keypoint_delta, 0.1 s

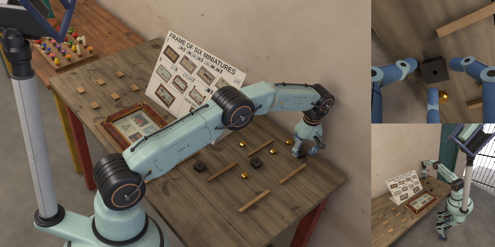R 446 1045 963, 0 100 1, -96 0 29, 52, tips 0 -34 147, 29 17 147, -30 17 147. Base. Camera 1075, 1 69 72, 100 -1 0

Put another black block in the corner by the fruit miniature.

R500500500492500502508500498t500505500i496497500m504498500 B500500500
